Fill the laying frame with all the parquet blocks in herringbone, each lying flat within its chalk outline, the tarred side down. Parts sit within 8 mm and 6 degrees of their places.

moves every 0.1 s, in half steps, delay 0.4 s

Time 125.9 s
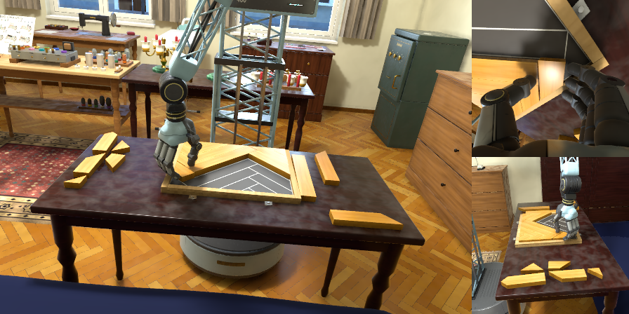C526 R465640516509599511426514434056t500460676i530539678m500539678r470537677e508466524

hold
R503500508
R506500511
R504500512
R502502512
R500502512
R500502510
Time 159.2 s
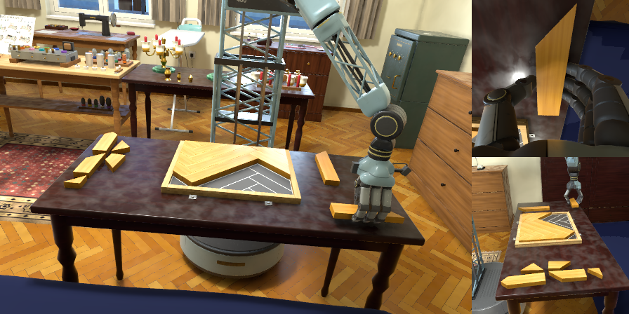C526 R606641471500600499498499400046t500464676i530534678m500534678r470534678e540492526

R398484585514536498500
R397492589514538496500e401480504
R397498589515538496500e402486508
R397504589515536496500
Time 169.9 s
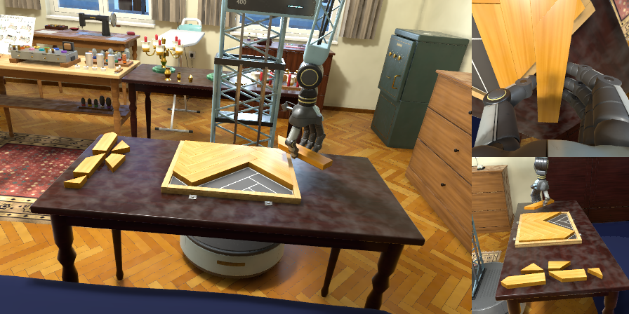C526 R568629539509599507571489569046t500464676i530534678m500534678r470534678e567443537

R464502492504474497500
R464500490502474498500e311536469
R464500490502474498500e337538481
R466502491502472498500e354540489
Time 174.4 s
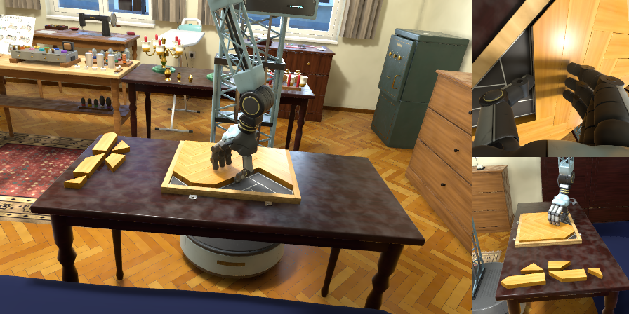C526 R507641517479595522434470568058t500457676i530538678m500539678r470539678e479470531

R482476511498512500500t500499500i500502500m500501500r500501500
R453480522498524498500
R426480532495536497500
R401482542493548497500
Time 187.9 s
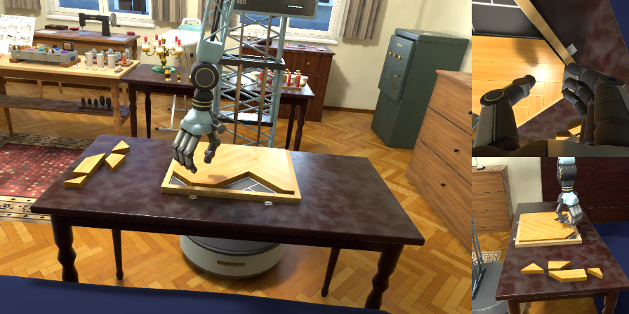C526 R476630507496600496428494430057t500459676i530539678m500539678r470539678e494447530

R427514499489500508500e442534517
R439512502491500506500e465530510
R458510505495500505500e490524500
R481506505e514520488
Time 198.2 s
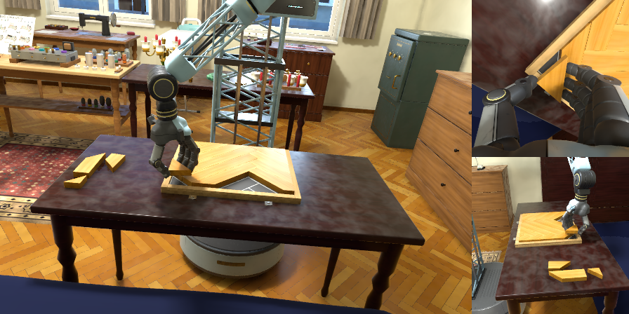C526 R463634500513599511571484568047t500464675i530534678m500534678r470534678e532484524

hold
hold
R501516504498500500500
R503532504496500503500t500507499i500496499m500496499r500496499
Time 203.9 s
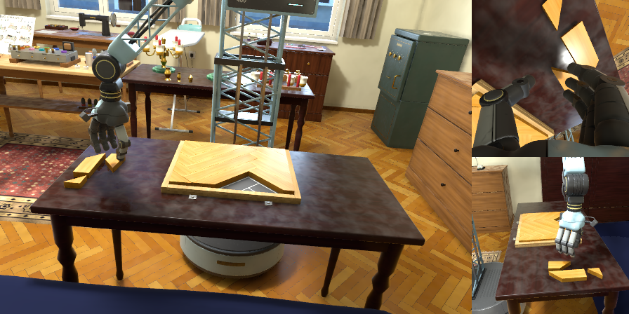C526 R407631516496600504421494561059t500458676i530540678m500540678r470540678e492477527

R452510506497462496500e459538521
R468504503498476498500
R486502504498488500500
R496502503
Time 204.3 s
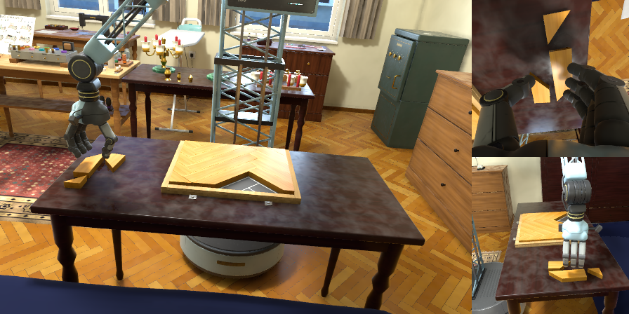C526 R391633517499600501402499519059t500458676i530540678m500540678r470540678e474480533

hold
R500500502500500500500
hold
R501504504
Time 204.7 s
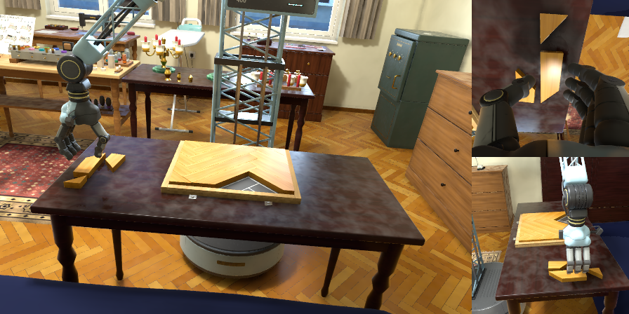C526 R386634518500600500400500503059t500458676i530540678m500540678r470540678e467483536

R500524502
R500544502
R501554504
R500550502
R502536502
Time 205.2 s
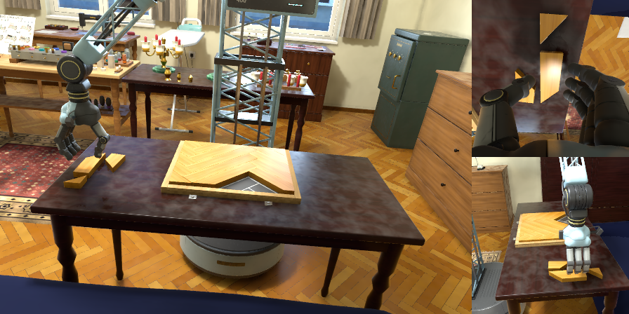C526 R385635518500600500400500502059t500458676i530540678m500540678r470540678e467483536

R502522502t500501500i500498500m500498500r500498500e507546503
R500510502t500505500i500495500m500495500r500495500
R501506504i500495500r500495500
Rt500505500i500495500m500495500r500495500
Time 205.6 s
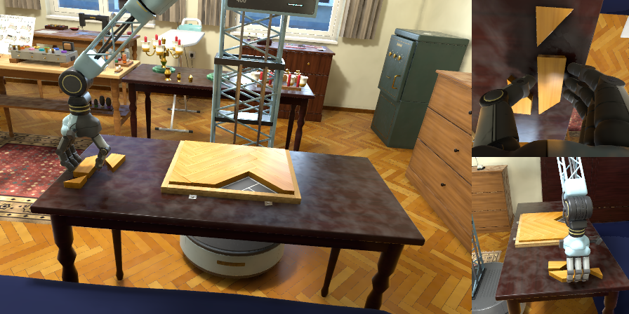C526 R385646517501600501400501503059t500458676i530540678m500540678r470540678e464492538

Rt500505500i500495500m500495500r500495500
Rt500502500i500499500m500499500r500499500
Rt500507498i500497499m500497499r500497499
Rt500513496i500494498m500495498r500494498
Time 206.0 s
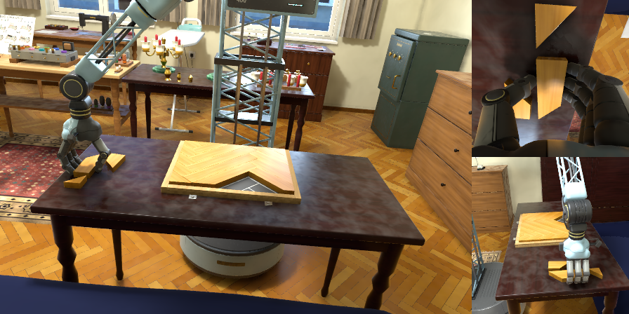C526 R385648517500600500400500503051t500462676i530536678m500536678r470536678e465495538

Rt500515496i500493498m500493498r500493498
R500498502i500492499m500492499r500492499
R500484502
R502464502
R511444502500496500500t500514497r500492498
R525434502500490498500
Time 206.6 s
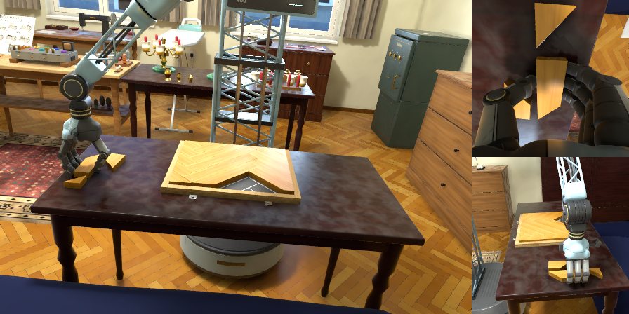C526 R386648517500600500400500503047t500464675i530534678m500534678r470534678e465495538

R551440500499476496500e541454477
R577454498501462496500
R602470494503450493500
R618482493503442493500
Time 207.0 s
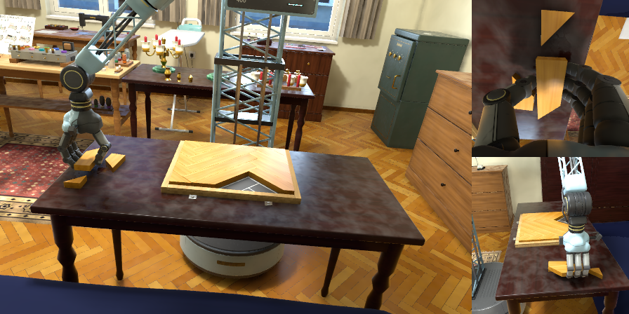C526 R388638517500600500400500499046t500464675i530534678m500534678r470534678e467484536

R625490494503436493500e571472477
R627492494505436493500e579484475
R626492492507436493500e583488477
R624492490507436493500e586492478
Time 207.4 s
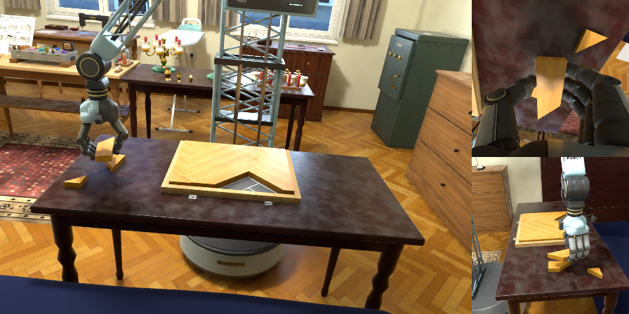C526 R405630516503600501405503471046t500464675i530534678m500534678r470534678e475473532

R627498494507436493500e590502480
R624500492505436495500e594500483
R626502492508436497500e605504485
R626502492508438497500e609514487
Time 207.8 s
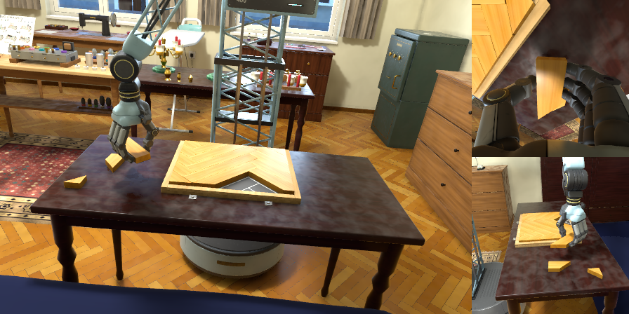C526 R435628514506600507434509426046t500464675i530534678m500534678r470533678e493461528

R627506494508438499500e618514491
R627508494508436499500e619522495
R625510494508436499500e624526501
R624510492506438501500
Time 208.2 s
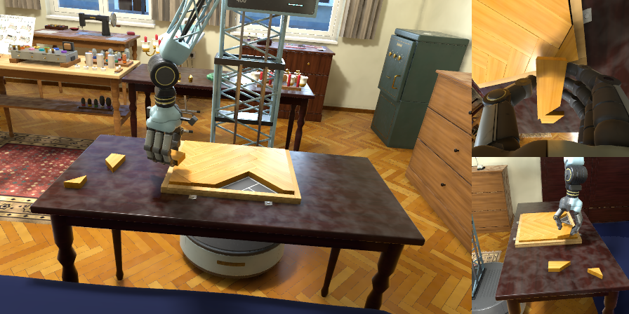C526 R462628512503599514475515404046t500464675i530534678m500534678r470534678e512457525

R627514494507438503500
R627514494507438503500
R617514496507444503500e628538526
R603512496505452503500e614538528
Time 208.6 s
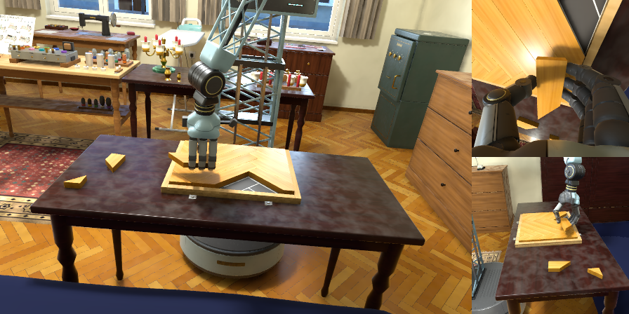C526 R486630511496598519517519403046t500464675i530534678m500534678r470533678e530457525

R577510498502464502500e583534523
R550506498500476502500
R524504500500488500500
hold
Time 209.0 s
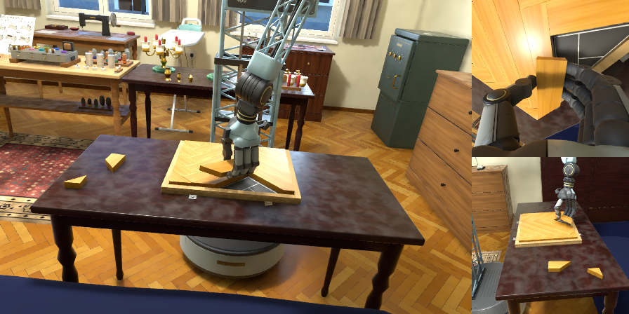C526 R511633509485597520555524420046t500464675i530534678m500534678r470534678e556459529

hold
hold
R499514504502500502500
R499526506503500504500
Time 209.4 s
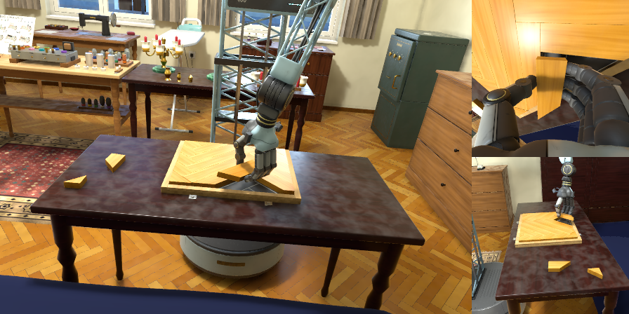C526 R521634508481597518567526430046t500464675i530534678m500534678r470534678e569461534

R499532506503500504500
R500528502t500510498i500494499m500494499r500494499
R499520504t500504500i500498500m500498500r500498500
R501512504t500499500i500501500m500501500r500501500
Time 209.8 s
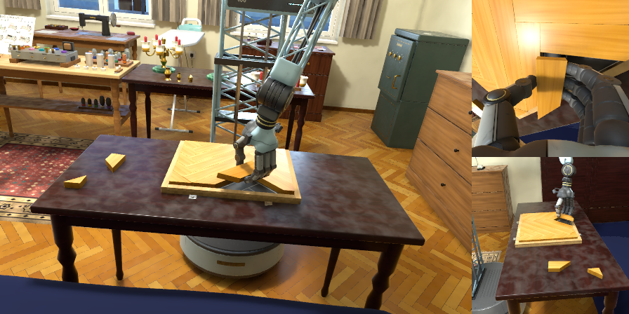C526 R521636509481596519567527431046t500464675i530534678m500534678r470534678e569462534

R501508504
Ri500501500m500501500r500501500
Rt500499500i500501500m500501500r500501500
R500500502t500497500i500503500m500503500r500503500
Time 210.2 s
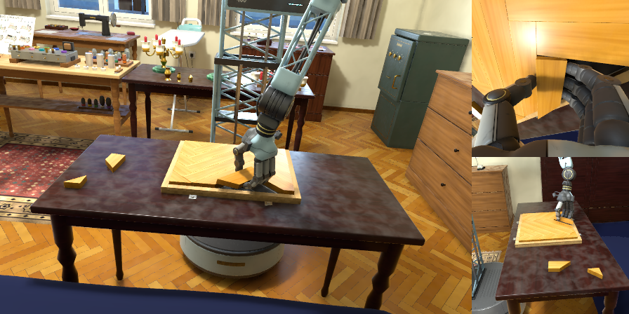C526 R521641509480596520566528431048t500463676i530534678m500534678r470534679e571469534

Rt500496500i500504500m500503500r500503500
Rt500498500m500503500r500503500
Rt500499500
R495500507
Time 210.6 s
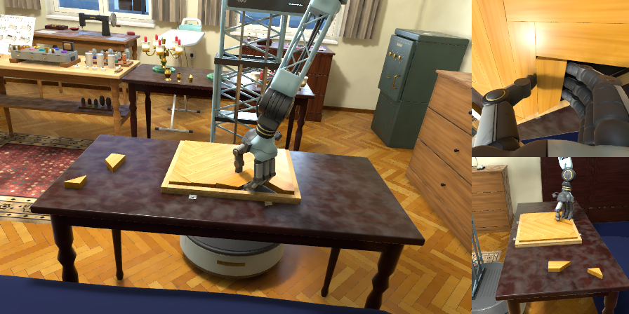C526 R521642509480596520566528431051t500461676i530536678m500536678r470536679e570469533

R492500511
R490500512
R489500510
hold
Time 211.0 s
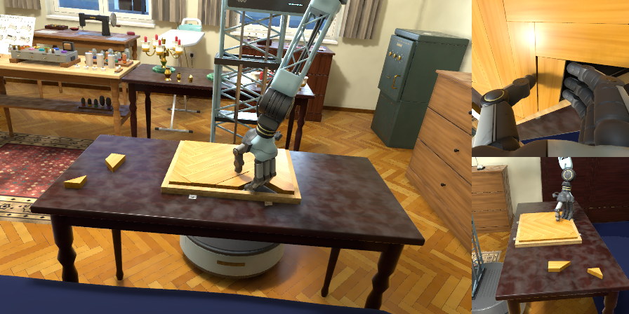C526 R521642509480596520566528431056t500459676i530539678m500539678r470538679e570469533

Ri500499499
Rr500499499
Ri500498499
R499500504i500498500m500498499
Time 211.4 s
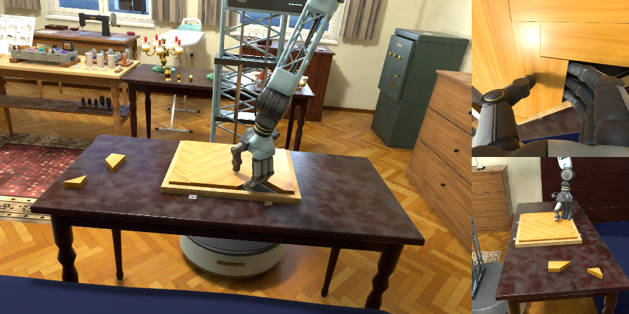C526 R519641511480596520567528431057t500459676i530540679m500540678r470540679e569468533

R502486502
R502472500i500497500r500498500
R492468503
R479474507500496498500t500498500i500501500m500501500r500501500
R452478514497492496500e457490485
R426480520495490497500e427482477
R409484527497486494500e405482473
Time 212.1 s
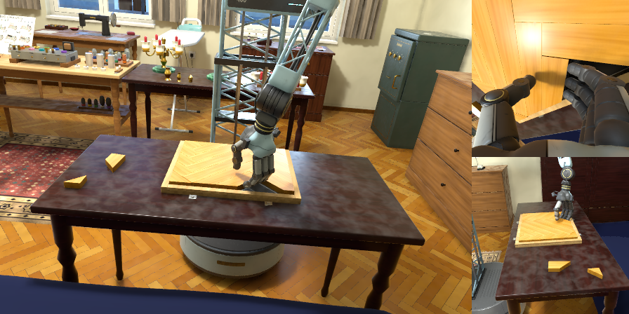C526 R519637511480596520567528431056t500459676i530539678m500539678r470539678e569464533

R401486528497484494500e388484473
R401490530495484495500e383486478
R405492527495484495500
R407492527497486494500
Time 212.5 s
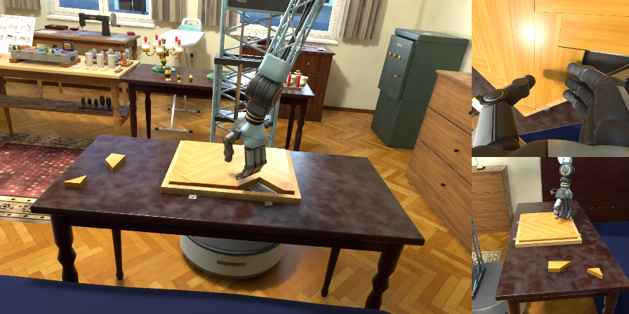C526 R510633513480597517570526434058t500458676i530540678m500539678r470540678e559458531

R407494527497486492500
R409496529497484492500
R407498529495484495500
R407498527495486495500
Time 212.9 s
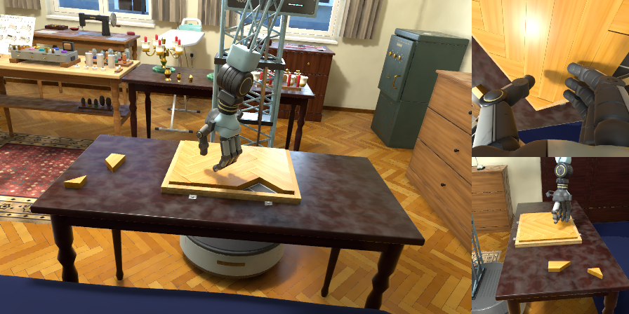C526 R490631518483598512579521442059t500458676i530540678m500540678r470540678e532451526

R405500527497486492500
R399502528497484492500
R395506529497482492500
R396506531497482492500
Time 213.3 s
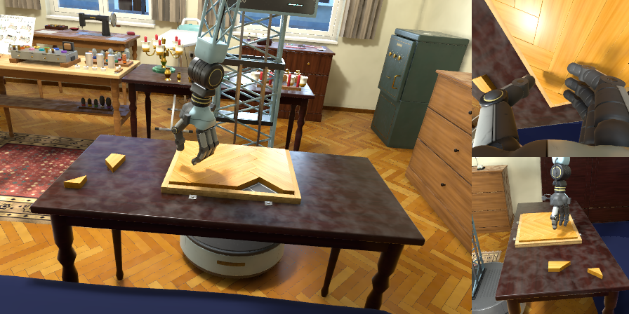C526 R467629524486599507587515453059t500458676i530540678m500540678r470540678e494446530

R396508531497482492500
R390510532497482492500
R385514530497482492500e402534556
R388514532497482492500e412536557
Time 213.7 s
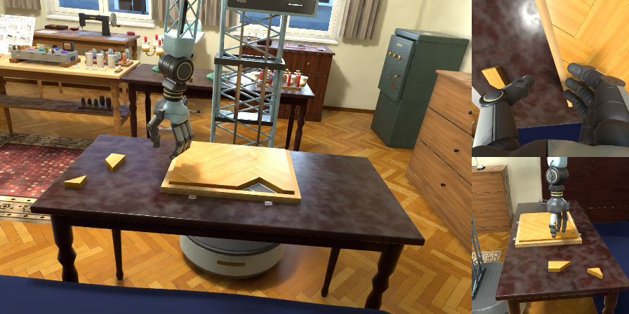C526 R446630529491600504593510464059t500458676i530540678m500540678r470540678e466446541

R395514529499484492500e422538555
R413512524499486494500e440538544
R436510518497490496500e464534526
R463506510
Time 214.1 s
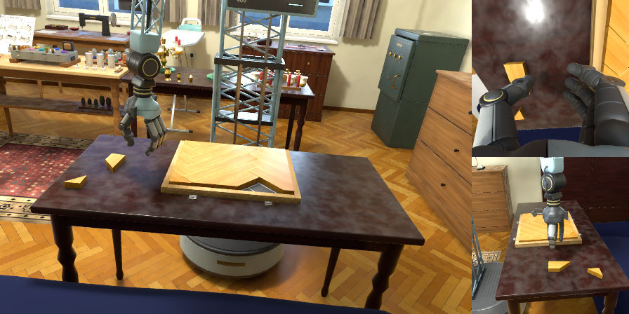C526 R425632535495600502597505475059t500458676i530540678m500540678r470540678e447448552

R485502506
R497500505500500500500
hold
hold
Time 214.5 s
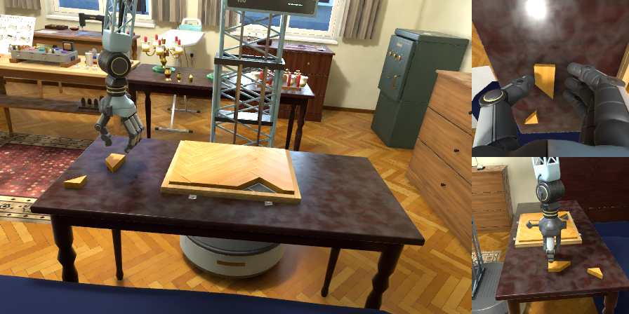C526 R405634540500600500599500486059t500458676i530540678m500540678r470540678e431454566

R500524498
R497546492500498500500
R497556494
R498550498
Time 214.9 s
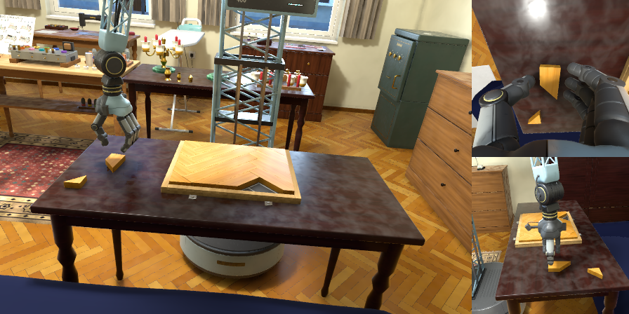C526 R404634540500600500599500486059t500458676i530540678m500540678r470540678e430454566

R501536504
R501522504t500502500i500498500m500499500r500499500
R500512502t500505500i500495500m500496500r500495500
R500506502
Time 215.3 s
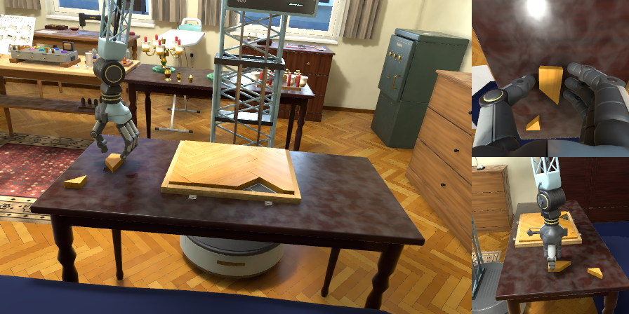C526 R403643539501600501599499487059t500458676i530540678m500540678r470540678e429464565

Rt500505500i500495500m500496500r500495500
Rt500505500i500495500m500496500r500495500
Rt500505500m500496500
Rt500501500i500501500m500501500r500501500
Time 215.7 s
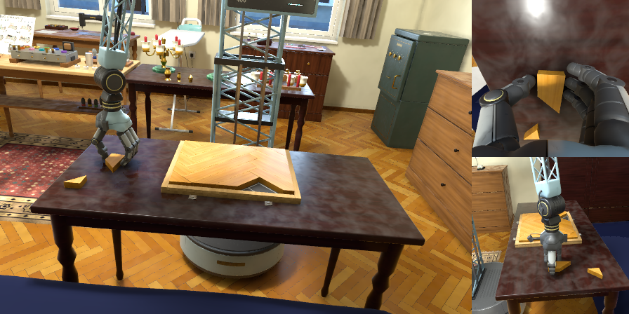C526 R403647539501600500599499487056t500459676i530538678m500539678r470539678e429467565

R500502502t500506499i500499500m500498500r500498500
Rt500511497i500496499m500495499r500495499
Rt500515496i500493498m500492498r500492498
Rt500513496r500492498
